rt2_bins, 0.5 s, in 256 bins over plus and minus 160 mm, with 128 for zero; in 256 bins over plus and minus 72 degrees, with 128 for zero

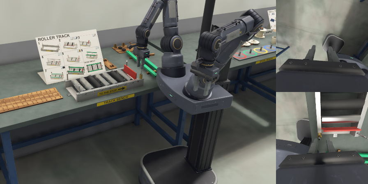R 251 -230 140, 1 0 -100, 23 -97 0, 28. L 267 448 332, 0 -1 -100, 34 -94 0, 43. Base. Camera 1012 1426 981, -36 -79 -49, -92 38 6

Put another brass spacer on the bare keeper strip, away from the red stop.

0 164 49 147 129 123 98 190 128 128 128 128 128 128 155 128 128 128
